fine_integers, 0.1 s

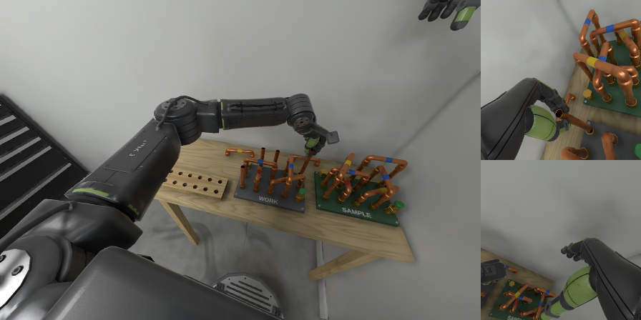R 551 -183 522, 0 0 -100, 100 -4 0, 96, tips 15 -12 123, 21 106 124, 4 106 125, -13 107 122, -28 104 102. L 570 -83 150, 3 -3 -100, -75 66 -4, 7, tips 15 -35 124, 23 -58 126, 6 -56 126, -10 -43 56, -22 -42 51. Base. Camera 100 24 557, 64 22 -74, 32 -95 0
55139,-18262,52195,-22608,-21783,67,9600,1496,-1203,12307,2111,10564,12424,395,10633,12532,-1254,10668,12163,-2815,10436,10223,56960,-8287,15030,-12961,28448,-653,698,1502,-3525,12431,2334,-5822,12552,639,-5625,12565,-997,-4261,5611,-2176,-4196,5085,0,0,0

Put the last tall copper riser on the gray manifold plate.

55132,-18276,52189,-22616,-21791,88,9600,1492,-1200,12307,2113,10562,12425,393,10631,12533,-1256,10666,12164,-2816,10434,10224,56979,-8049,15007,-12963,28445,-642,0,1538,-5224,11833,2203,-4996,12253,606,-4893,12219,-1009,-4286,5603,-2104,-4116,5124,6,-2,-2
